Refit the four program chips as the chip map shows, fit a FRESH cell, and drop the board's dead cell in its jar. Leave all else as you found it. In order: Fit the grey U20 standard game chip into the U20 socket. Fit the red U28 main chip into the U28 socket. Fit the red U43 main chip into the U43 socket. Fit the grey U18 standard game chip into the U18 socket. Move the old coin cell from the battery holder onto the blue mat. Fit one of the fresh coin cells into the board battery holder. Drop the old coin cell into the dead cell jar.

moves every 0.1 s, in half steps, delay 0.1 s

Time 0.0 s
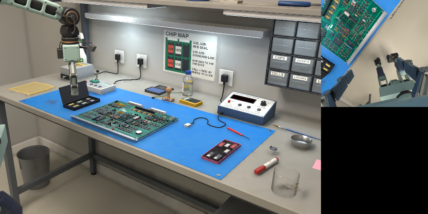C521 R415608570500600499529500404138e347515519

hold
B503499500
B513497500
B525495500
B537492500
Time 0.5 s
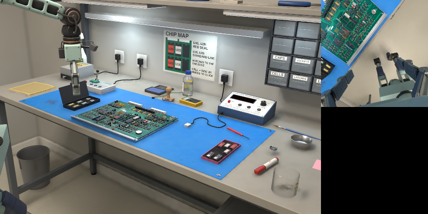C521 R420608570500600499529499404138e353515519

B547489500
B554488500
B559487500
B561486500
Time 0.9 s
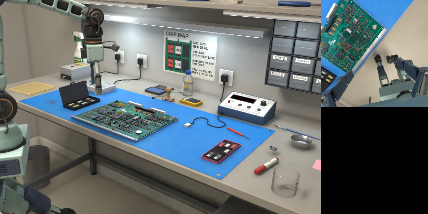C521 R444608572500600499529500404138e376515521

B561486500
B558487500
B552489500
B544490500
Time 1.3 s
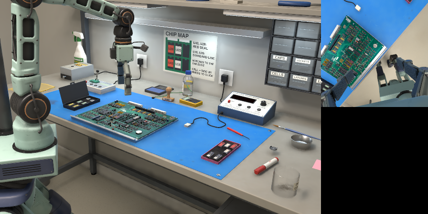C521 R470608574499600499529500404138e402515523

B533492500
B522495500
B510498500
hold
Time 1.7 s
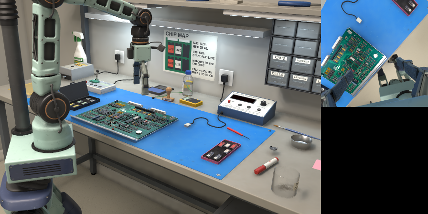C521 R481608574499600499529500404138e413515524

hold
hold
hold
R518506492500506500494
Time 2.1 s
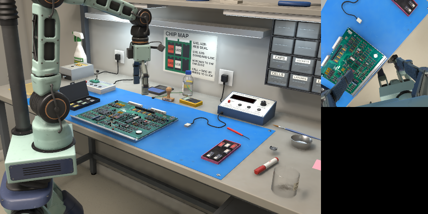C521 R481608574500600499529500404138e413515524

R539514482500512500483
R566526471500520500500
R585532465500526500481
R599536458500532500500
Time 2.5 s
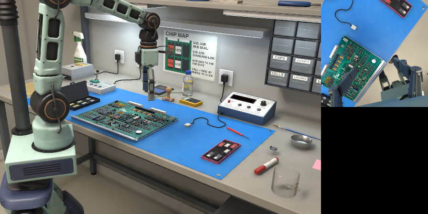C521 R493613568499600499515500401116e421516528

R606538453500534498477
R606538453500534498500
R606540453500534498479
R609540452500534498500
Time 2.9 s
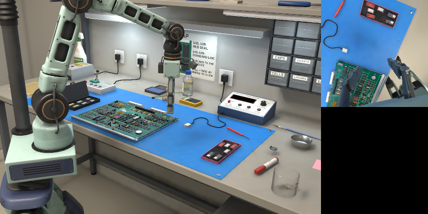C521 R516621558498600500489500401087e438521534

R609540452500534498479
R606538453500534498500
R608540454499534496478
R608540454499534496500
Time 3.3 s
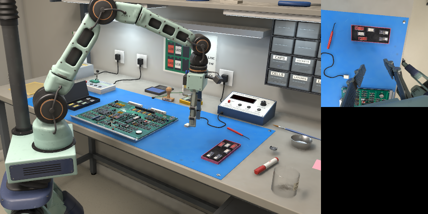C521 R540630547499600500464499407060e458532537

R604540455500534498481
R597540459500532498500
R581540466500526498494
R552538478501516496500
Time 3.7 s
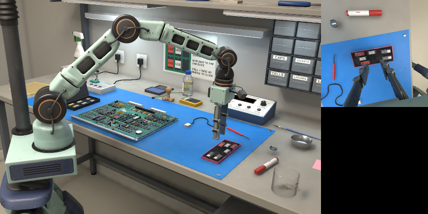C521 R560639538498600500444499417040e476548536

R522532491501508496500
R506518499
R502508502
hold
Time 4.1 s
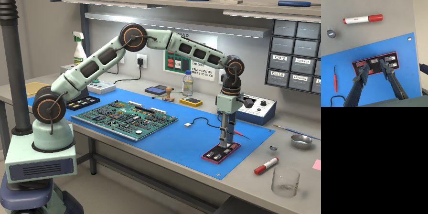C521 R563644536500600500441500420040e478551536

hold
hold
hold
hold
R503514497
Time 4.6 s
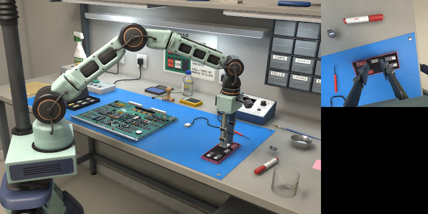C521 R563644536500600500441500419040e478551536

R504528493500502500500
R503532495
R502526498
R500516498
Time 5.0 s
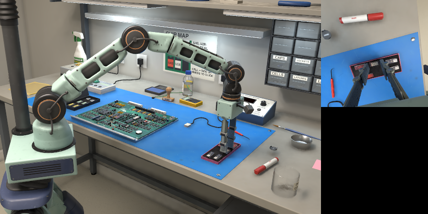C521 R564650535500600500440500420040e480553536

hold
R500500500
R500500500500500500491
hold
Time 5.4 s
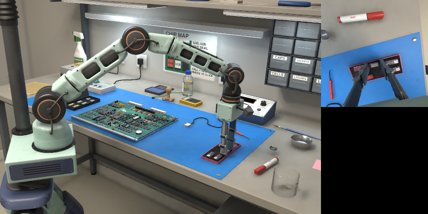C521 R564650535500600500440500420040e480553536

hold
hold
hold
R500500500500500500493
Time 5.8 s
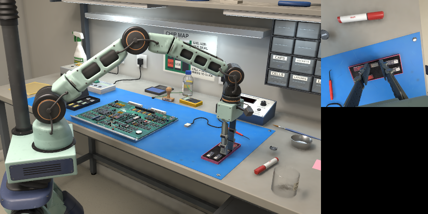C521 R564650535500600500440500420036e480553536

R500500500500500500504
hold
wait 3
R500480502
R495462505
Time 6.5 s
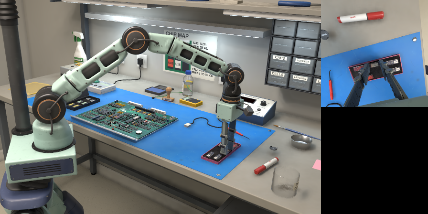C521 R564649535500600500440500420036e479553536

R471456522
R444464543
R423476561
R414490569500500502500
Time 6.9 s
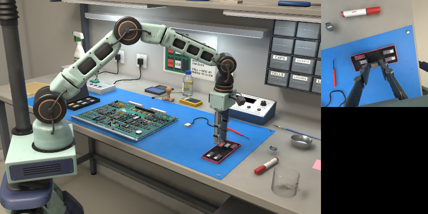C521 R553641544501600500440501420036e469542539

R409498571
R409498572
R408496574
R408496574
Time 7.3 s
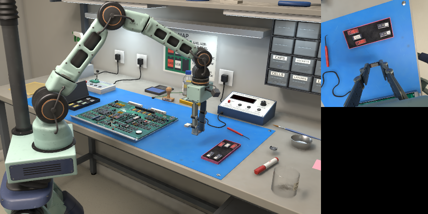C521 R533641560501600500440500420036e455532544

R407496572
R407496572
R408496574
R409498572
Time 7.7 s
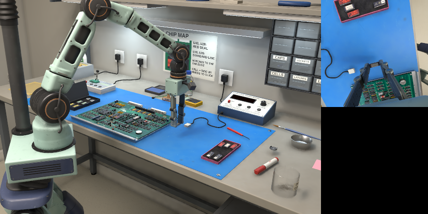C521 R513640577501600500440500420036e442526547

R409498572
R409496572
R406496574
R409498571
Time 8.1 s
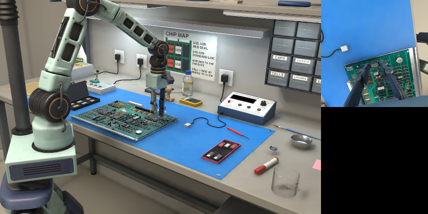C521 R493639593501600500440500420036e433523548

R409498572502498502500
R409498572
R419502564
R431508555
